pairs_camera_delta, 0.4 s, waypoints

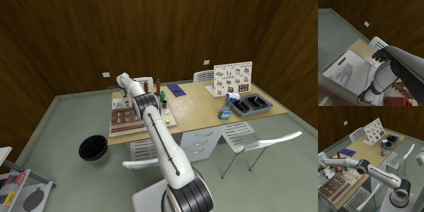R -292 -72 1126, 1 73 68, -27 -65 71, 136, tips 21 -22 172, 30 155 173, 5 156 174, -18 157 169, -39 151 143. Base. Head -24 43. Camera 794, 0 -72 -69

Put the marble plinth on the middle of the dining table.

position x=-7 y=+3 z=-5 thumb thumb_x=+0 thumb_y=+0 thumb_z=+0 index index_x=+0 index_y=+0 index_z=+0 middle middle_x=+0 middle_y=+0 middle_z=+0 ring ring_x=+0 ring_y=+0 ring_z=-1 little little_x=-1 little_y=+2 little_z=-2 | base forward=+0 left=+0 turn_left=+0.0 | head pan=-0.1 tilt=+0.0
